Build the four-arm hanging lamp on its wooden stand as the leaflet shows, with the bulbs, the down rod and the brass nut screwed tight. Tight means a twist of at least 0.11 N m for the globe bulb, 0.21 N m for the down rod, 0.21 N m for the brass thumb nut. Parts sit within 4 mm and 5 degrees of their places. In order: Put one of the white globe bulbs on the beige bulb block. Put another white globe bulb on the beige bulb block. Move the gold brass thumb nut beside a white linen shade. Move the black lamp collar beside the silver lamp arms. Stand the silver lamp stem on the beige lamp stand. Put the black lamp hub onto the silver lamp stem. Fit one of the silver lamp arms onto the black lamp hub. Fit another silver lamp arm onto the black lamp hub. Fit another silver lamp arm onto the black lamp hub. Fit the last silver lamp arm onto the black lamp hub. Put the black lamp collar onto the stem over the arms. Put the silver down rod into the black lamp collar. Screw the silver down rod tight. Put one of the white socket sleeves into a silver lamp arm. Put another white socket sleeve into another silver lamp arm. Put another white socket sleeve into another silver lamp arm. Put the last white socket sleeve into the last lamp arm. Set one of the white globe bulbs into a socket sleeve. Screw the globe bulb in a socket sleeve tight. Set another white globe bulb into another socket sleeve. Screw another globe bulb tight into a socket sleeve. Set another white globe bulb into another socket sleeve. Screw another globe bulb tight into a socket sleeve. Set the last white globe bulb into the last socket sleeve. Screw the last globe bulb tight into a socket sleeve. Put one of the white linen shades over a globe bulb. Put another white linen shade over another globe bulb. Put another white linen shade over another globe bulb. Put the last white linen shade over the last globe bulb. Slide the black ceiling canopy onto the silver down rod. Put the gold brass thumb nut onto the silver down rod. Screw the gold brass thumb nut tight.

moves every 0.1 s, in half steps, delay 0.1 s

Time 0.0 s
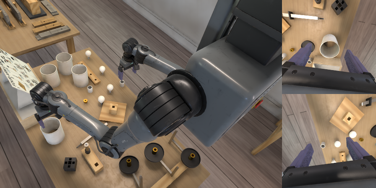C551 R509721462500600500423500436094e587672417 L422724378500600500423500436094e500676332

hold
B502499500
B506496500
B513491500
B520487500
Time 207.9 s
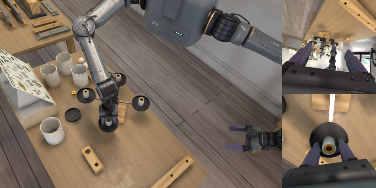C551 R487746395500600500598500517053e454639449 L630702359429562534457500410094e684621403

R487444509500498500515e473460510
R458442531500492502500e454454527
R430458555500486500500e434460554
R415466570500482500500
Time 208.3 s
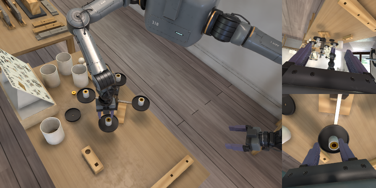C551 R479735401500600500597500523053e444630456 L630702359429562534457500410094e684621403

R409468576502480500500
R411470578502478500500
R414474584500478500500
R420478591500480500500e449472605
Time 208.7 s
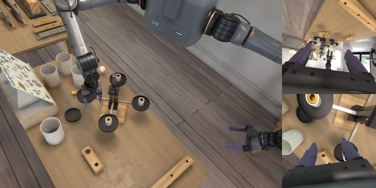C551 R459728419499600499592501539068e430624476 L630702359429562534457500410094e684621403

R425484597502480500500e459470603
R433488600502480500500e467478610
R439494606500480498500e474486619
R442498610500480500500 Le500496500
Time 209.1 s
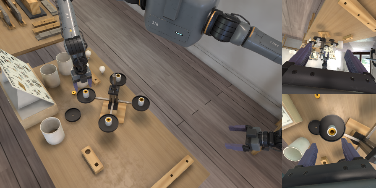C551 R444725441500600499585500552068e422619501 L630702359429562534457500410094e684622403

R446500613502480500500
R448500611502480500500
R448502613500480500500
R450502611500480500500
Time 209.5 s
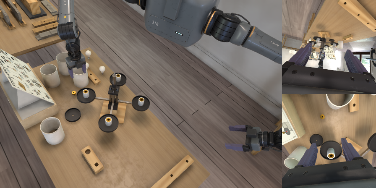C551 R433725466500600500576500565068e423618529 L630702359429562534457500410094e684621403

R452506613500480500500
R454514613500480500500
R460526614502480500500
R470538612502478500500
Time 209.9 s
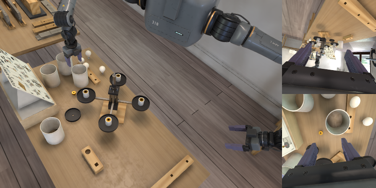C551 R423729492500600500565500576068e433621554 L630702359429562534457500410094e684621403

R479548609500478502500
R487560605500480502500e533492550
R493570600500480500500e518486527
R498574596500478500500e503484508
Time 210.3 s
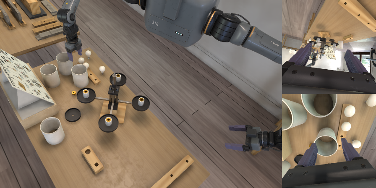C551 R420742515500600500552500585068e440620564 L630702359429562534457500410094e684621403

R500576594500480500500e491486491
R502574590500482500500e481492479
R503568582498482502500e478502472
R504554564498486502500e482512475
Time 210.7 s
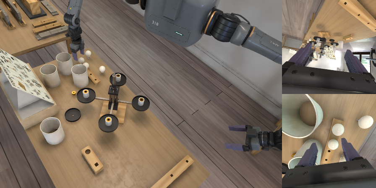C551 R421758535500600500539500592068e436619560 L630702359429562534457500410094e684621403

R503536544500490500500e485512481
R499518522
hold
R500500500
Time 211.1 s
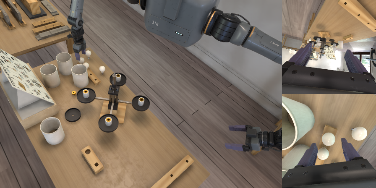C551 R421763541500600500535500594068e435621557 L630702359429562534457500410094e684621403

hold
R500504500
R500526498
R500550498
R502558498
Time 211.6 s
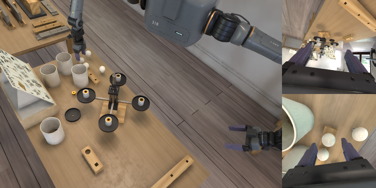C551 R421767541500600500535500594068e433625553 L630702359429562534457500410094e684621403

R502550500
R500530500
hold
hold
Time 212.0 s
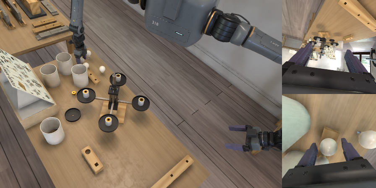C551 R421776540500600500535500594068e431631547 L630702359429562534457500410094e684621403

R500498502500500500460
R500500500500500500460
R500500500500500500460
hold
R500500500500500500460
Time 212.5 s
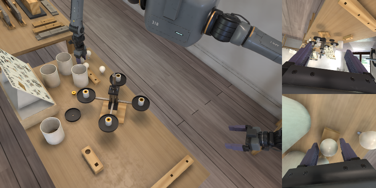C551 R421776541500600500535500594045e431631548 L630702359429562534457500410094e684621403

R500500500500500500490
R500500500500500500490
R500500500500500500490
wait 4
R500472498500498500500
R502444494500492500500
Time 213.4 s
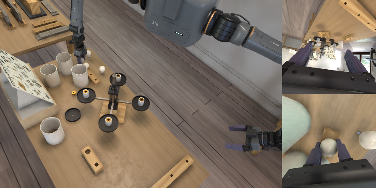C551 R421774541500600500534500594042e431629549 L630702359429562534457500410094e684621403

R507426482500476500500
R514416469500460500500
R521402457500444500500
R523392449500432498500
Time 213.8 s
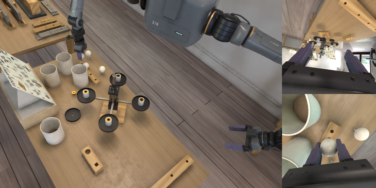C551 R424755534499600500506500600042e438616561 L630702359429562534457500410094e684621403

R526390444500428498500
R528394438500424498500
R535404428500420498500
R540418414500418498500
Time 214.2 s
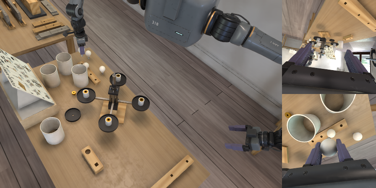C551 R430731521500600500451500587042e444606568 L630702359429562534457500410094e684621403

R545438401500418500500
R549458391500420500500
R554478385502422498500
R554492383502426498500
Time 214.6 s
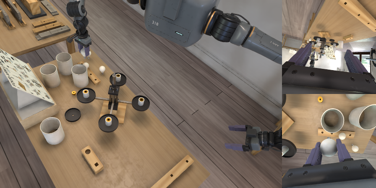C551 R440721498500600500410500543042e436612560 L630702359429562534457500410094e684621403

R554500381500428500500
R554502381500428500500
R554500383500428500500e462572373
R554500383500430500500e471552364
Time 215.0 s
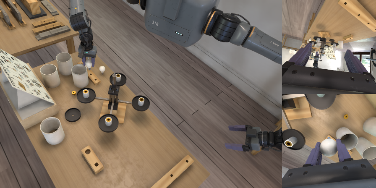C551 R452721472500600500401500489042e426629535 L630702359429562534457500410094e684621403

R554500383500430500500e480526352
R556500383500430498500e490502349
R554500383500430498500e502476346
R554500385500430500500e516458345
